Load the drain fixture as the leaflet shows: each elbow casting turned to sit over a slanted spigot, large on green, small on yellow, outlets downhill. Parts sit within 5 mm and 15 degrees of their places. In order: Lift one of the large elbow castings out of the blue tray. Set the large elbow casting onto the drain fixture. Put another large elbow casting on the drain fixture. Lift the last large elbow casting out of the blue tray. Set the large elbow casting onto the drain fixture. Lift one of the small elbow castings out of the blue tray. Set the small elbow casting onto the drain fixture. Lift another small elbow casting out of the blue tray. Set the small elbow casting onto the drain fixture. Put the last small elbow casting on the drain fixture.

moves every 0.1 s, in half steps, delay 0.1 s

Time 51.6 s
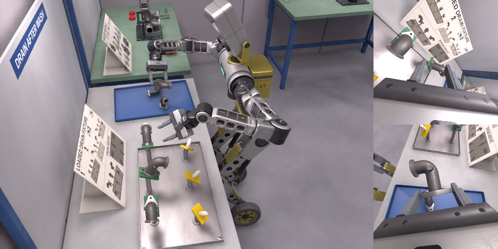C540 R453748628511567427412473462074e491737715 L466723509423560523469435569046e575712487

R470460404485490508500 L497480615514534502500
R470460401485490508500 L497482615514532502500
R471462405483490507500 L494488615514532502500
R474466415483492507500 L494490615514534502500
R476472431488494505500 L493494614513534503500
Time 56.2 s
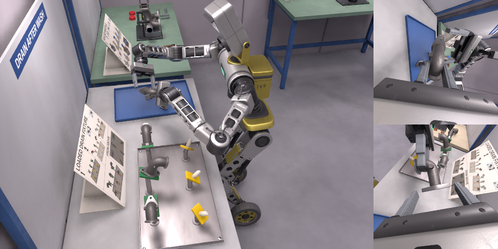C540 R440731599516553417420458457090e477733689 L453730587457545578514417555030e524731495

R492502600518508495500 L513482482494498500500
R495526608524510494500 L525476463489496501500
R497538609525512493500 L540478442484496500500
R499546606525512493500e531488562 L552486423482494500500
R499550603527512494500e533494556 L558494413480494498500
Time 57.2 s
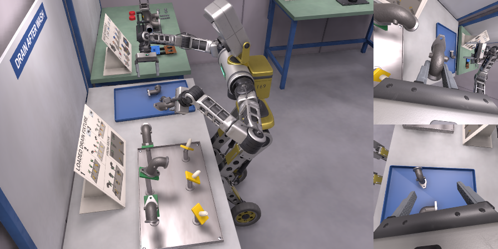C540 R438752657509583445408486464102e493729720 L478728550452568555505440580030e562717485

R502568595525512493500 L566514407474492499500
R504570586524512494500 L567516409474492499500
R505568576522512496500 L569520409476492497500e610476536
R505562555520510496500 L572522412474494496500
R503552530514506496500 L574524413473494497500
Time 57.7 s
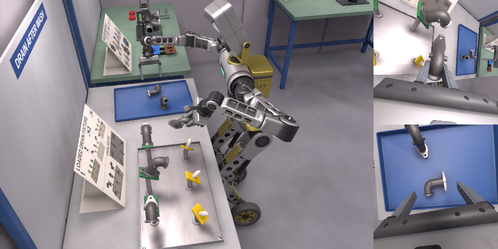C540 R439768677508592462404497472102e500730726 L495732528450579536499458591030e586710490

R502536513510504498500 L573528415473492497500
R502514504 L573530415474492499500
L571534416474492499500
R500500500 L570540418473492497500e566512558
L561546425473492497500
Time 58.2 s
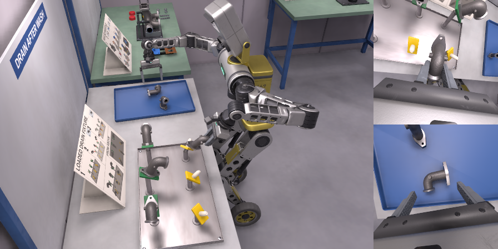C540 R440774680509594467403499474102e501731726 L514741505450586512492481598030e610708505

L545554433477494499500
L525554450480494498500
L508546470484496500500
L498530487490498499500
hold
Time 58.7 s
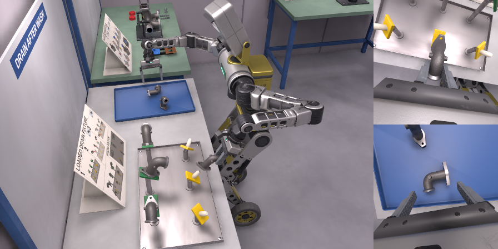C540 R440774680509594467403499474102e501731726 L522754492451587494487499599030e619709514

L499500499
hold
hold
R502522494 L492506501500498503500
R505544486 L484516500
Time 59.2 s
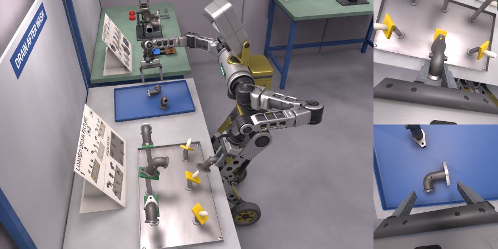C540 R440774680508594467403499474102e501731726 L522755491451587493487500599030e618709514

R506554481501502499500 L482520500
R505552483 L483518498
R503546484 L483518498
R503538487 L480520498
R502526491 L480522498e482508481
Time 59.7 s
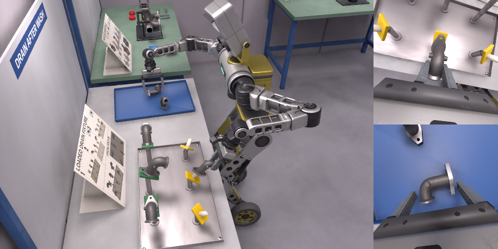C540 R441789675509594467403500475102e501737725 L516762491451587493486500599030e614709508

R501514496500500500460 L480522498
R500506497500500500460 L481520497
R500502500500500500460 L484516497
R500502500500500500490 L492510501
R500502500500500500490
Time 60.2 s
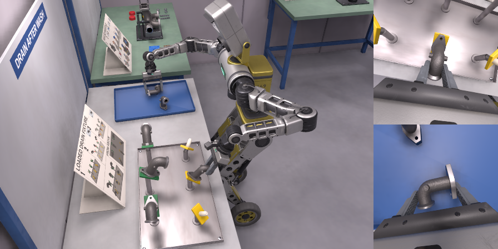C540 R441790674509594467403500475086e501738725 L512767490451587493486500599030e610710505

R500502500500500500490
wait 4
L497502500500500500516
hold
hold
hold
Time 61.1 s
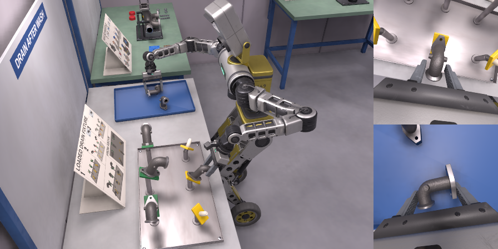C540 R441790674509594467403500475086e501738724 L511767491451587493486500599046e609710504

R500492500 L506490500
R500474500 L514474502
R500450494496500502500 L523454507503502500500
R502430486493504505500 L528436514504504501500
R502422464491508508500 L508428531509508502500e510508509
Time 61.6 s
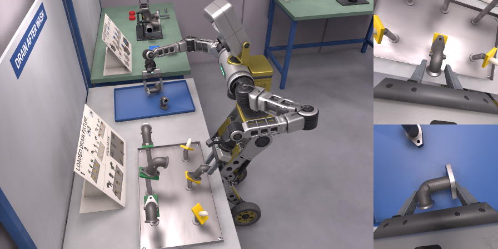C540 R441786674509594466403500475086e501736725 L514762491451587494486500599046e612709507

R503424439485510511500 L471432554516514503500
R504434420484512512500 L441442570520520504500
R504442410482514514500 L427450577522520506500
R507444407480514514500 L424454577522520506500
R507446407480512514500 L424458577522520506500
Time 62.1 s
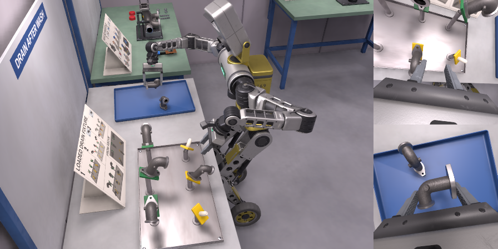C540 R442767657495589455402487485086e500733725 L506745506448585512500486599046e605710501

R506448406482512514500 L425462578522520506500
R506450406482514514500 L426462581522520506500
R506450406480514514500 L427464582522520506500
R506450406480514514500 L429466584520518507500
R507452405481512515500 L432468586520518507500
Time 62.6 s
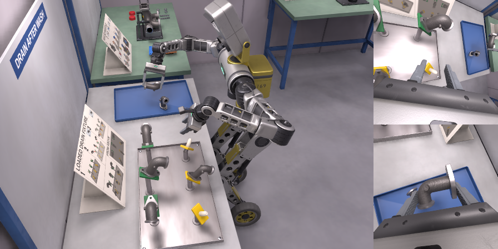C540 R444754632477579443404473501086e495734720 L485734527449577538519467592046e580713488

R508454406482512514500 L433468588520518507500
R508454406482514514500e461494450 L433470588520518507500
R507454405481514515500 L435472589520518507500e393518504
R507456410482512514500 L436474590520518504500e396510512
R508460419484512512500 L438476592519518506500
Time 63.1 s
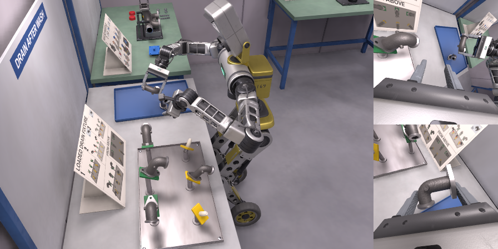C540 R445742606460564435409462519086e485734707 L467726551454566560536452580046e550718485

R506466433485510511500 L440482589519516506500
R505476449488506508500 L447488581519516506500
R501484469493504505500 L458494569514512505500
L469500553510510504500
L482502532507506504500
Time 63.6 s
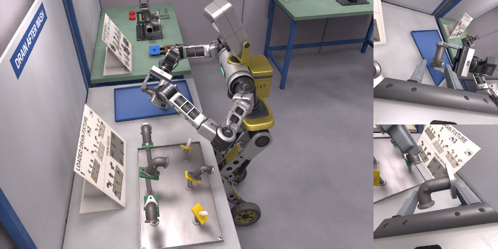C540 R446734590450553432414458530086e479734693 L452722574462553576549442565046e526722493

L492502512
L499500501
hold
hold
L494512519
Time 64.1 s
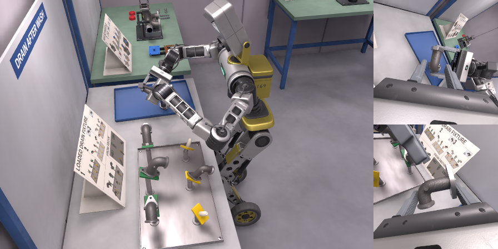C540 R446734590450553432415458530086e479734693 L450722578463550579552441562046e523723495

L487524536500498500500
L482530545
L482528545
R501498499 L484524539
L486518531
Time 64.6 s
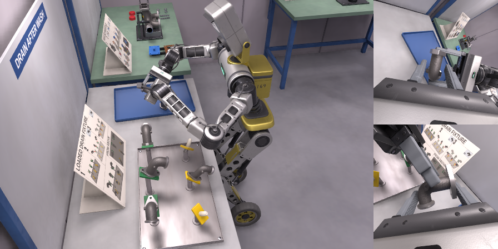C540 R446734590450553432415458530086e478734693 L446729589463550578551441562046e516725499

L490512520
L492508512
hold
hold
L501500501500500500460
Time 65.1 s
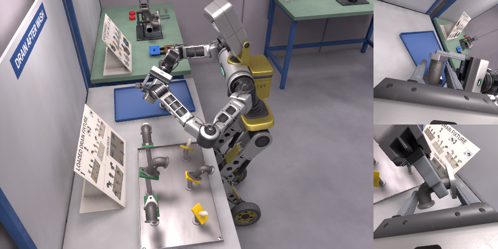C540 R446734589450553432415458530086e478734693 L444731592463550578551441562046e514726501

L501500501500500500460
L501500501500500500460
L501498499500500500490
L501498499500500500490
L500498500500500500490
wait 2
R500500500500500500516
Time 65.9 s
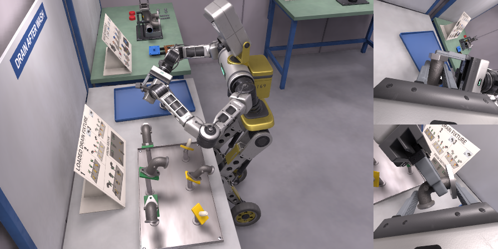C540 R446734589450553432415458530086e478734693 L444731592463550578551441562029e514726501

hold
hold
hold
R506496508
R515488519
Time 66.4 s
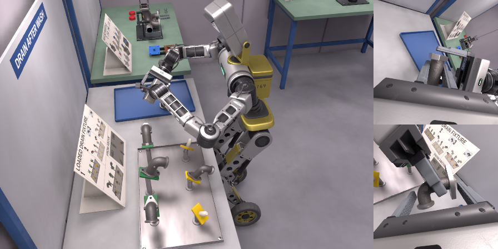C540 R446734589450553432415458530102e478734693 L444731592463550578551441562029e514726501

R523476534
R534466546503498500500
R538474560510490498460 L506500490499500499500
R534494570520482496460 L514504472494502498500
R526516576525478496460 L524508452487504497500
